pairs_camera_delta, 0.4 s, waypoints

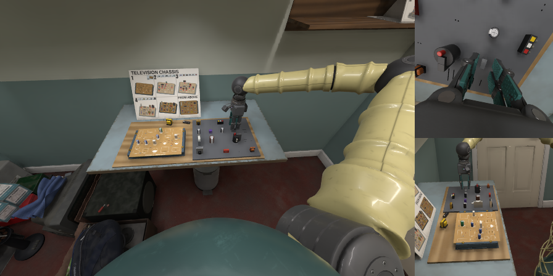R 153 -77 852, -1 70 72, -8 -71 70, 30. Camera 629, 0 -70 -72

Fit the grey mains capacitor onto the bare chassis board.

position x=+2 y=+21 z=+21 rotation rx=+0.0 ry=+0.3 rz=+0.4 grip=-4
